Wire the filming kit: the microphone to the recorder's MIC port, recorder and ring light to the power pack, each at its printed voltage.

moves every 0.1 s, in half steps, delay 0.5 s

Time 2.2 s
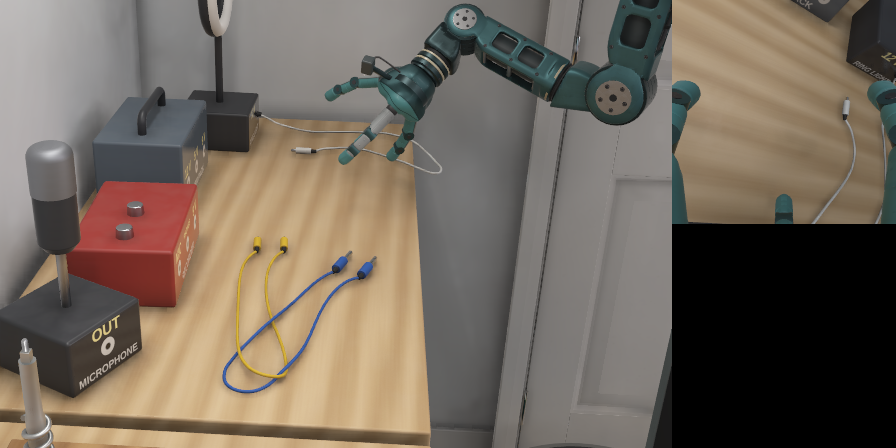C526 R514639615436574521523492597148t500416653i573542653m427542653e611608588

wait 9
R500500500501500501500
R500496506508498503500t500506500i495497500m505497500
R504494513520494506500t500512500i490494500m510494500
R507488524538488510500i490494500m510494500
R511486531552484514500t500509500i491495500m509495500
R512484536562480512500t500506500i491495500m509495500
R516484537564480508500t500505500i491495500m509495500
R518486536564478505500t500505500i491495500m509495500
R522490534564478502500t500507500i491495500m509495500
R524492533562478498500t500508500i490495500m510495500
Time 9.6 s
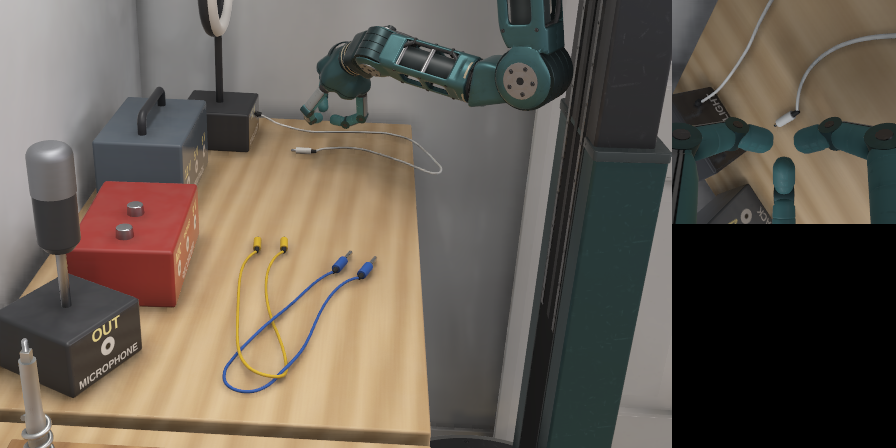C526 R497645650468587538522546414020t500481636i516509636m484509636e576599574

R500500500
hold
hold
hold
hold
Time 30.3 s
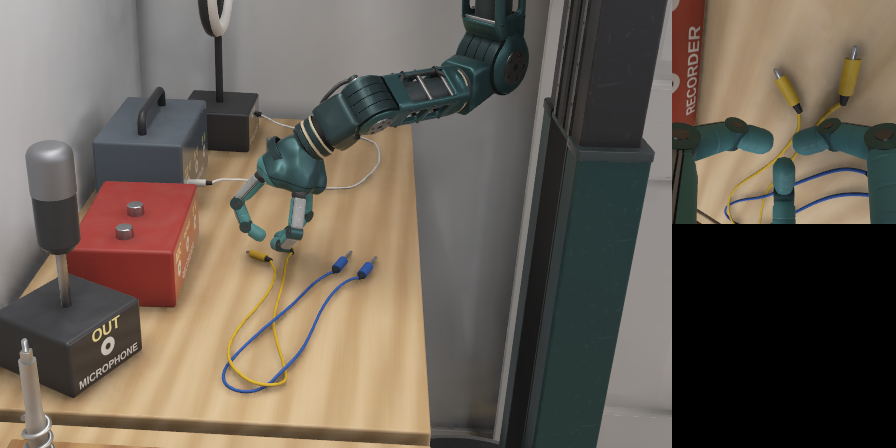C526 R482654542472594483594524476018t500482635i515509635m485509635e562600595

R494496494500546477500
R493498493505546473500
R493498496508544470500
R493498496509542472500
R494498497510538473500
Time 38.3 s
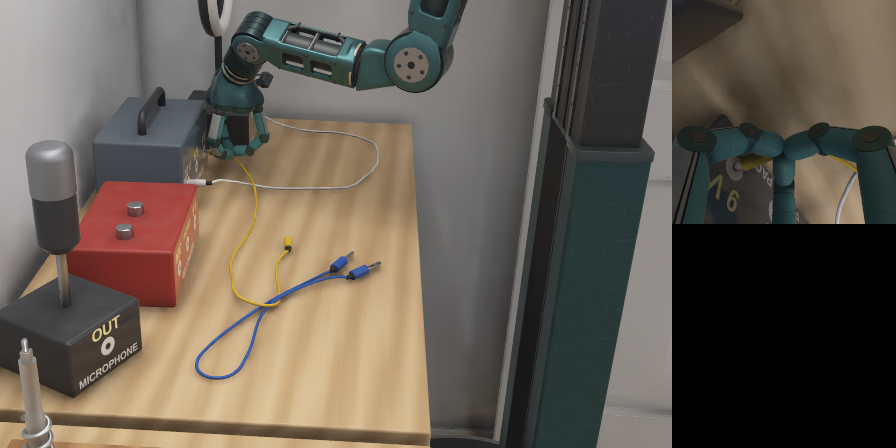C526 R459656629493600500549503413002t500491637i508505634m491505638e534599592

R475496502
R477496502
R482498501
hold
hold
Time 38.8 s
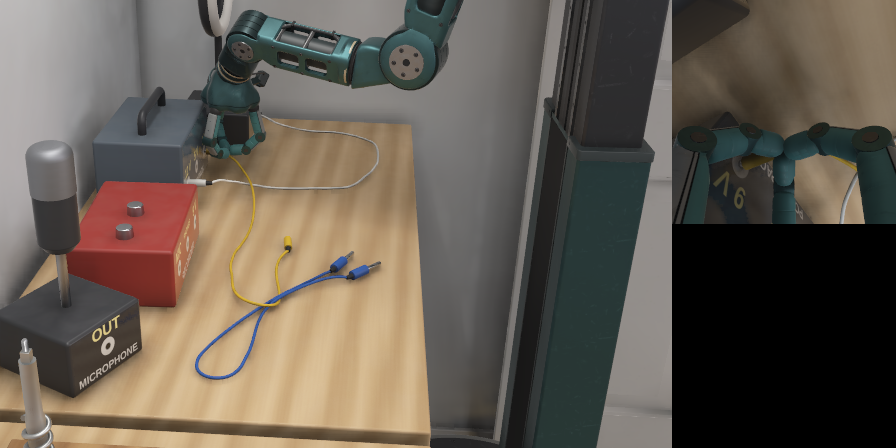C526 R458656629494600500549503413002t500491637i508505634m491505638e532598592

R486498500
R489498500t500500498i502501501m502499497
R497498500t500494499i506503502m497502498
R503496500t500491499i508505502m493504499
R506494500t500491501m493504500
R513492499t500494500i504502501
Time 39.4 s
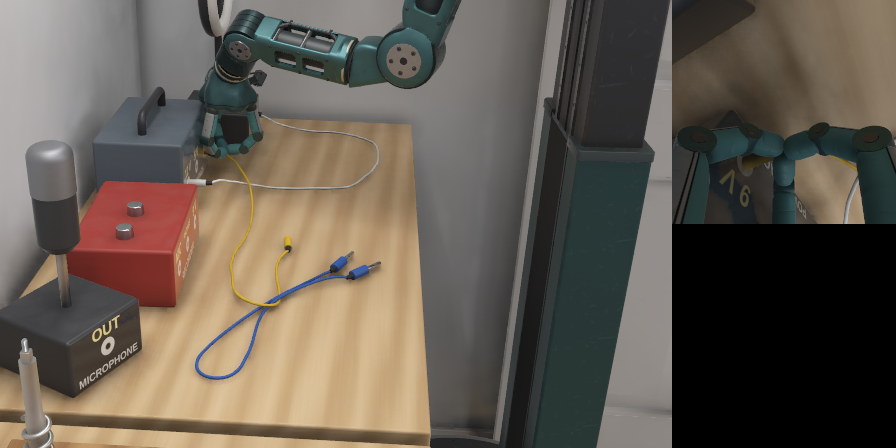C526 R457655629494600500549503413002t500491637i508505634m491505638e531598593

R520482492499498501500t500498500m498501500
R527470482499496504500
R536462457498492510500t500501500
R541458433497490514500
R540464414497488517500
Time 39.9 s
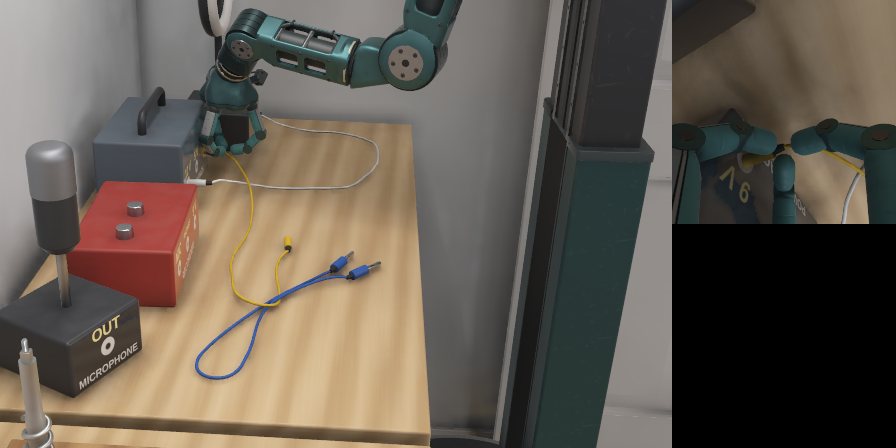C526 R457655629493600500549504413016t500483636i514508636m486508636e533598592

R535472407497486517500
R533480402497486517500
R528484397497488517500
R526488394497488517500
R524492393494486517500
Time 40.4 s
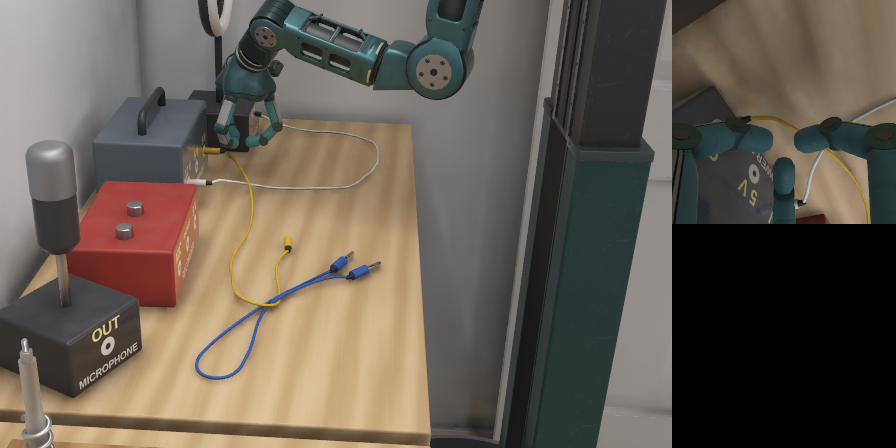C526 R465647620486599498553506416020t500481636i516509636m484509636e545600588

R523494391494486517500
R523496391495486518500
R521496393497484520500
R521496401495484518500
R517496422496486515500
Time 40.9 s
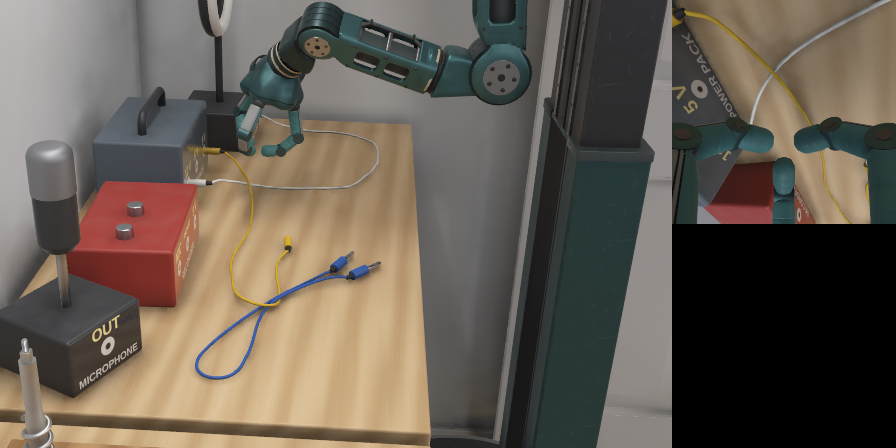C526 R473641592470595494562515423020t500482636i516509636m484509636e568600587

R512498449497490511500
R506498475497496506500
R502500490
R500500497
hold
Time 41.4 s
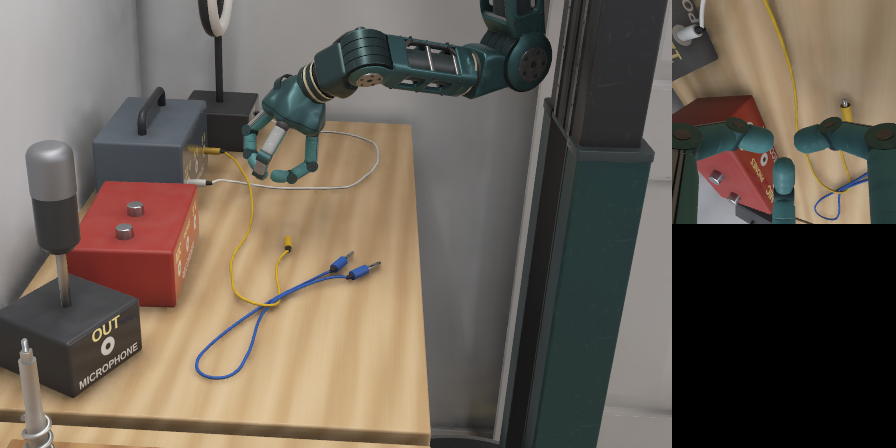C526 R478639567457589487568523430020t500482636i516509636m484509636e571598597

hold
B500500496
B500500489
B500500480
B500500471
R500500503 B500500463
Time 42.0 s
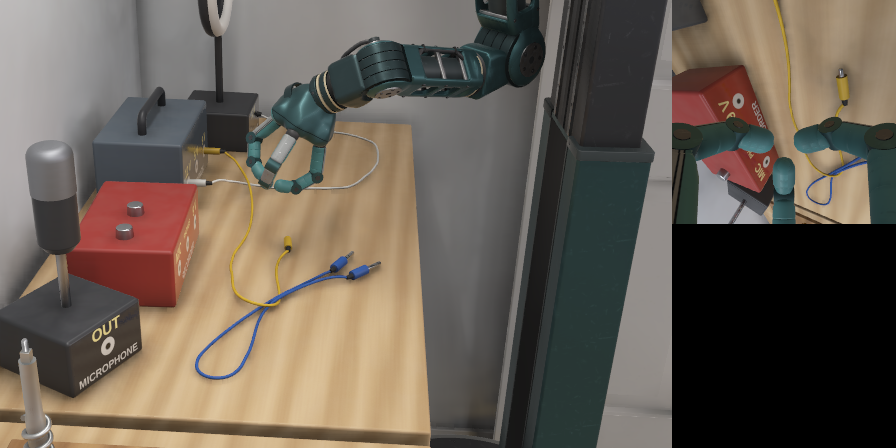C526 R480639560453587484569525432020t500482636i516509636m484509636e569598600

B500500456
B500500449
B500500442
B500500436
B500500431
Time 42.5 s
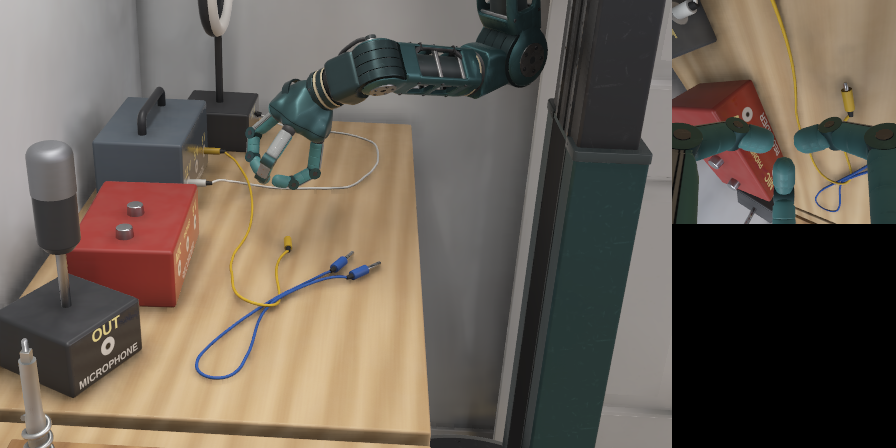C526 R478639566452587487565525428020t500482636i516509636m484509636e570598600

B500500426
B500500422
B500500419
B500500416
B500500414
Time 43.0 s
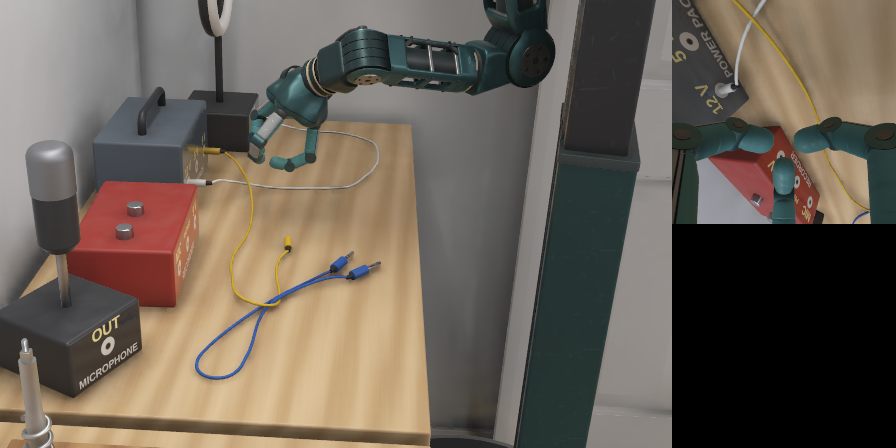C526 R476639588450587498547525415020t500482636i516509636m484509636e574598600

R500500503 B500500413
B500500413
R500500500 B500500413
B500500414
B500500417
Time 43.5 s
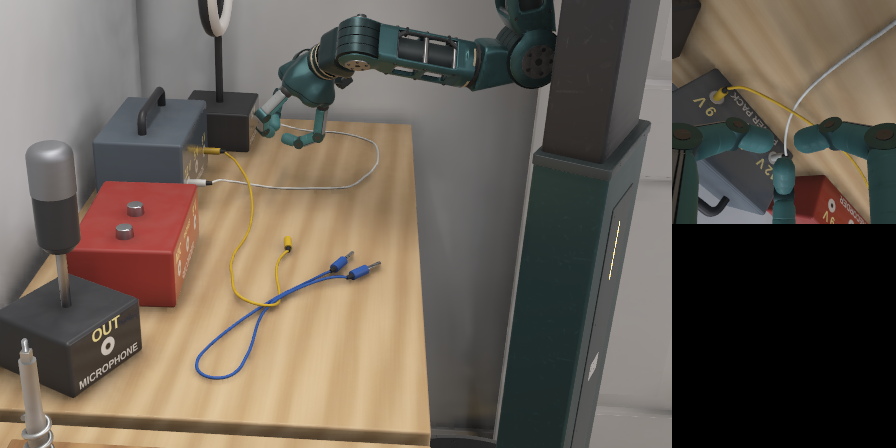C526 R480639613452587511523525406020t500482636i516509636m484509636e577598599

B500500420
B500500424
B500500428
B500500434
B500500441
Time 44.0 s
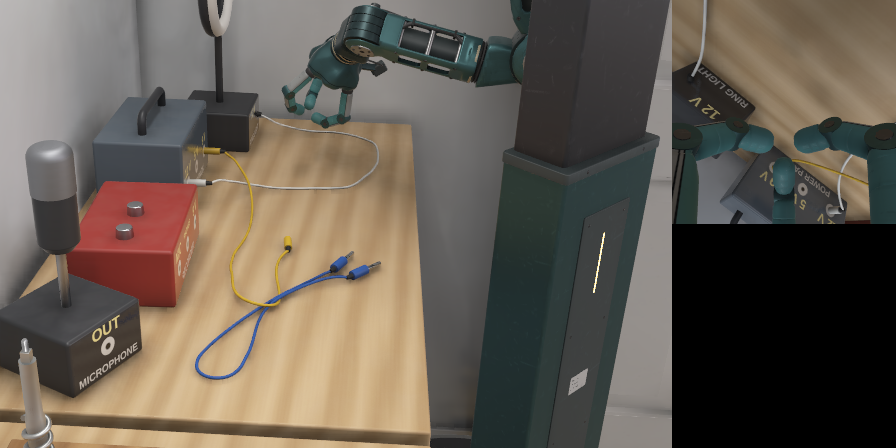C526 R493639641457587525493525403020t500482636i516509636m484509636e581598597

B500500447
B500500453
B500500461
R499500499 B500500469
B500500477
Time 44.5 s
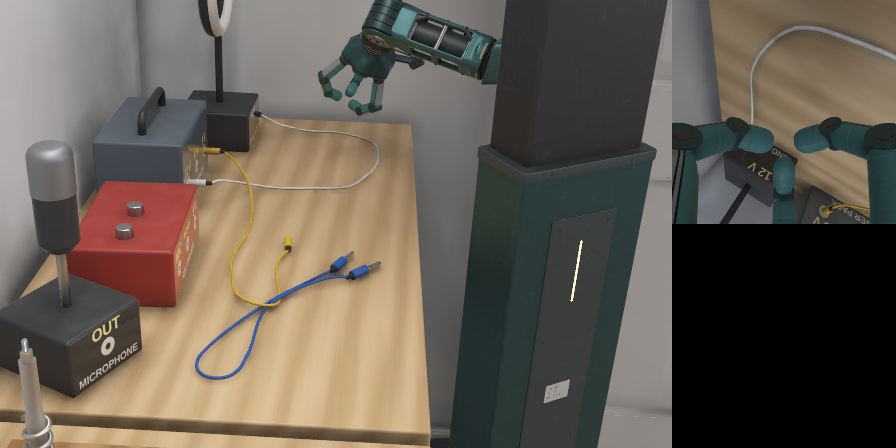C526 R510639659465587536468525409020t500482636i516509636m484509636e584598595

B500500485
hold
B494500501
B484500506
R500498497 B472499511
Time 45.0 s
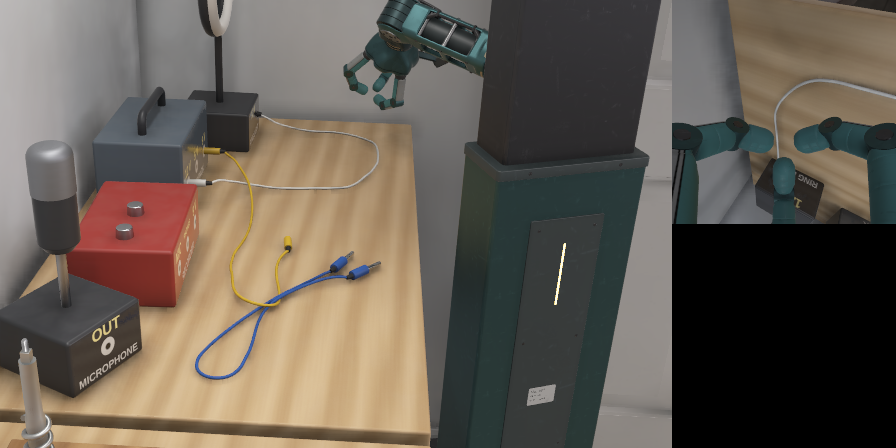C526 R522639668471587541454525415020t500482636i516509636m484509636e585598593

B461499515
B451499517
B443499519
R501498496 B437498523
B433498525
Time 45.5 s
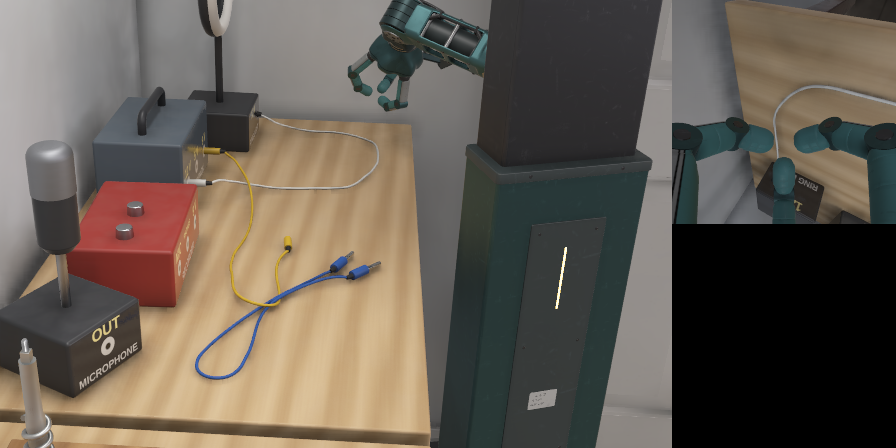C526 R523640666471587540454524415020t500482636i516509636m484509636e586598590

R499500499500498500500 B432498524
R500500500 B432498523
B434498523
B439499521
B447499518
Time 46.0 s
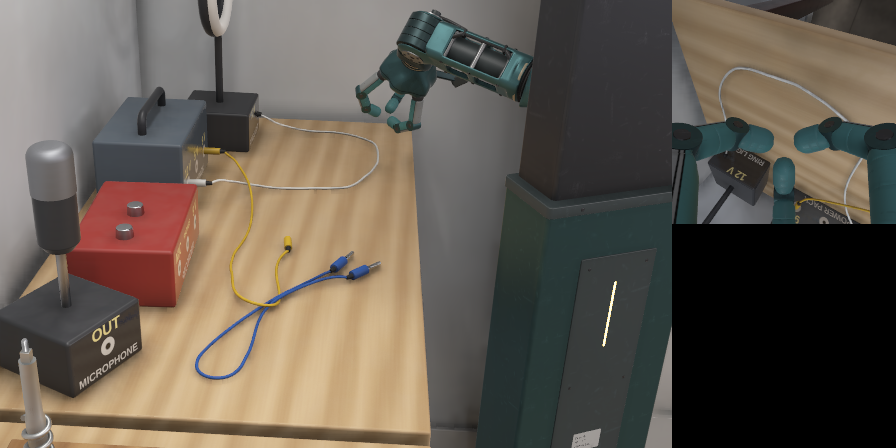C526 R526639634468587538461525411020t500482636i516509636m484509636e594598567

B456499516
B467499513
B478500507
hold
hold
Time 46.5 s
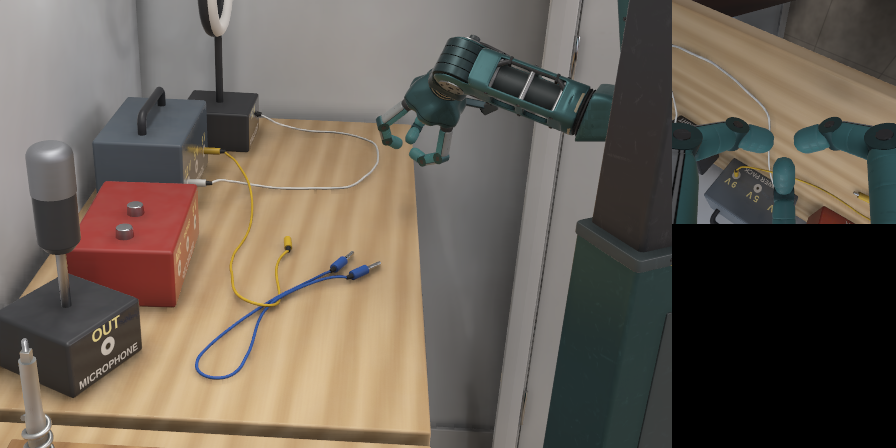C526 R533639597465587536469525408020t500482636i516509636m484509636e606598536

hold
hold
hold
hold
hold
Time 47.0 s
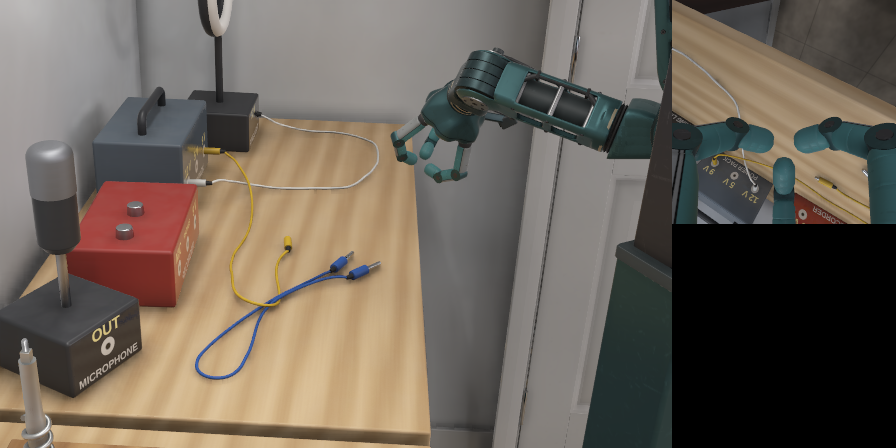C526 R537639584464587535471525407020t500482636i516509636m484509636e613598523

hold
hold
R486502494497504506500
R472504483494510511500
R451504470490516518500
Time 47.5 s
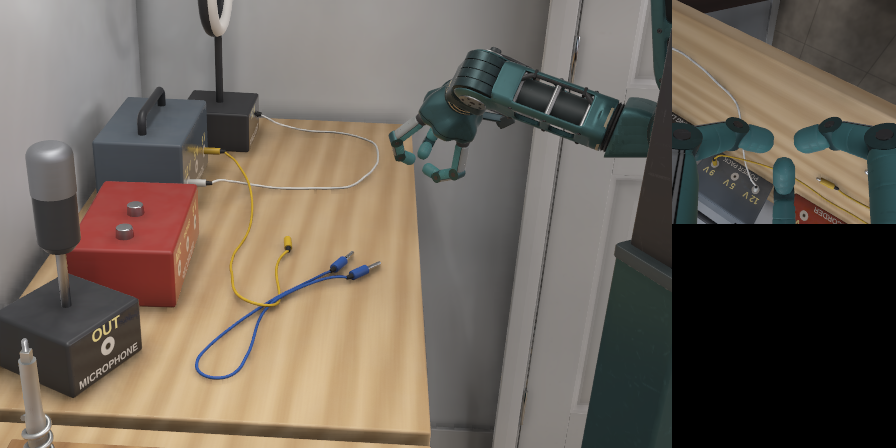C526 R537639585464587534472525407020t500482636i516509636m484509636e613598523

R433506457483522522500
R416504448477524522500
R406506443473524521500
R402508442470524518500
R401510440470524515500
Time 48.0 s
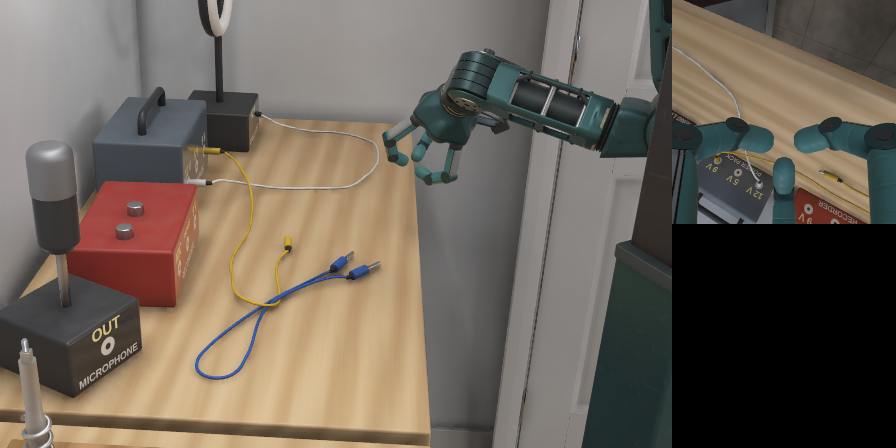C526 R533639582461586534466521408020t500482636i516509636m484509636e612598524

R402514445469522514500
R405520450469522511500
R410528459467524507500
R418534468469524502500
R438534479475518500500
